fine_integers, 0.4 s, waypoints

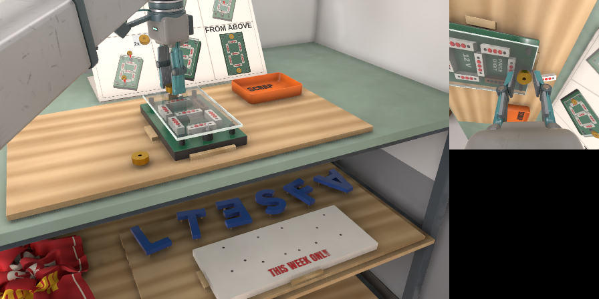R 586 674 69, 0 0 -100, -22 98 0, 35. Base. Camera 359 -74 347, 36 80 -48, 91 -42 -1
58649,67412,6930,-3402,31213,5,3487,0,0,0

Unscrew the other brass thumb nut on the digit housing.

58634,67425,6939,13388,28400,-4,3730,-51,-2,2
